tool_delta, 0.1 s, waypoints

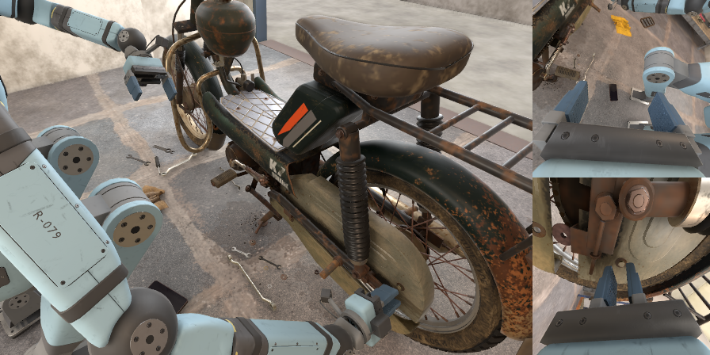R 261 662 382, 80 0 59, -27 -89 37, 18. L -312 387 835, 43 57 -70, -66 -33 -68, 94. Camera 986, -1 64 77, 100 1 0

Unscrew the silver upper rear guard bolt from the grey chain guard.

R500500516499500544500 L500500500
